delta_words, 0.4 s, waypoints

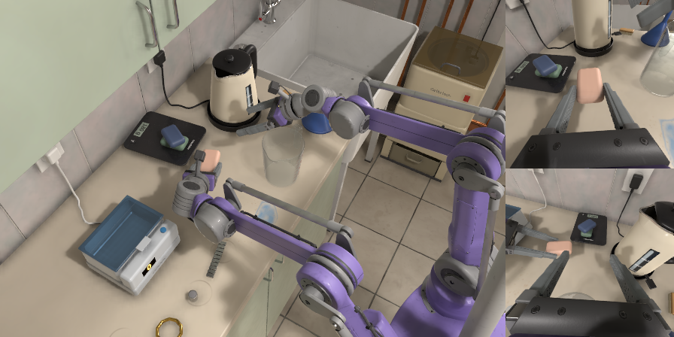R -23 1002 946, -78 58 24, 30 0 95, 80. L -131 1091 860, 11 53 84, 99 -1 -13, 51. Camera 1180, 0 79 61, 100 1 0

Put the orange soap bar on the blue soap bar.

R right 0 L left 67 up 24 away 73 ccw 26 close 10
